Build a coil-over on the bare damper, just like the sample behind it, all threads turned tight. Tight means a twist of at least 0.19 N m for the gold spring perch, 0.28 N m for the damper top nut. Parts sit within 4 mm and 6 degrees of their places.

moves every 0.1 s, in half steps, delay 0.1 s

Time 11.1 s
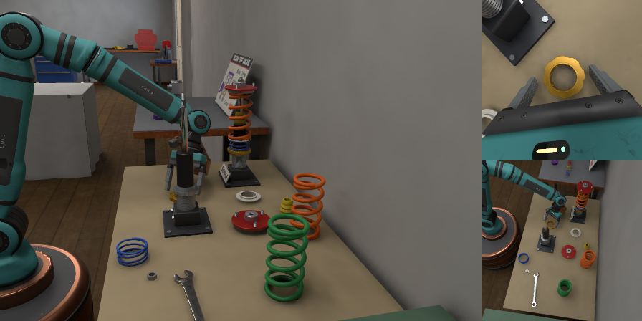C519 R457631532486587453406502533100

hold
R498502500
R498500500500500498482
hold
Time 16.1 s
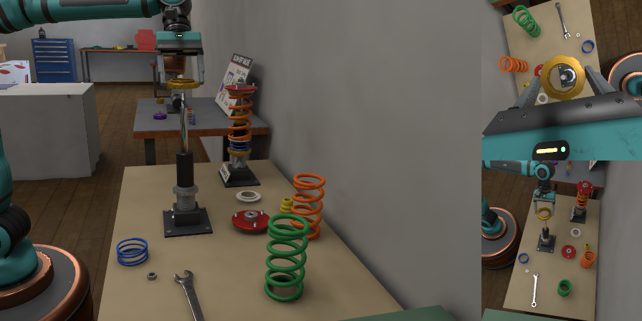C519 R467537491514587453403502476085

R498584502485498493500
R498604502481498490500
R498618500483496492500
R498622500487498493500
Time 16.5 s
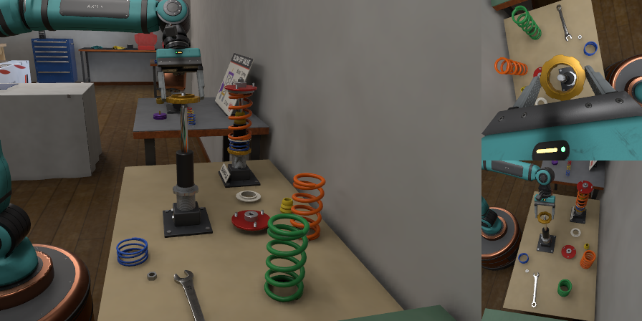C519 R467549491517583447403504475085

R498618502
R498608502
R496590502
R496572500
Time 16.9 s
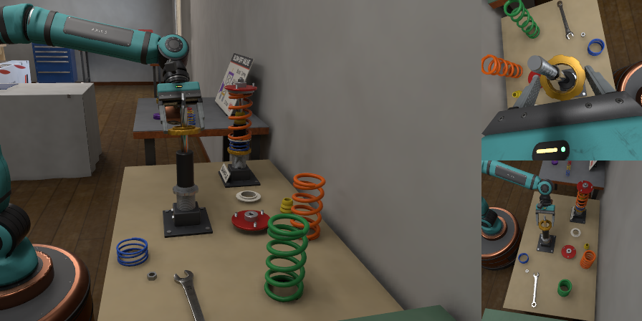C519 R467570491520579442404505474085

R496560500
R498554500
R498564500
R498578502
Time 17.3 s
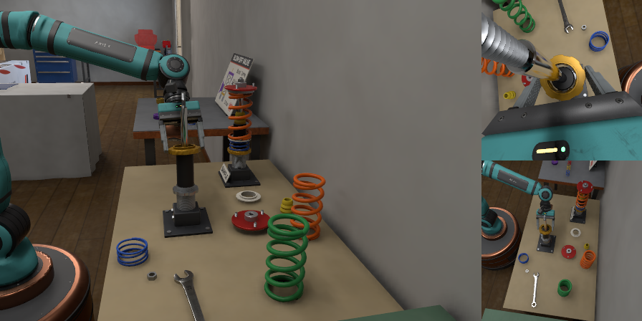C519 R467582491520579442404505474085

R498584502
R498580502
R498564500
R498550500
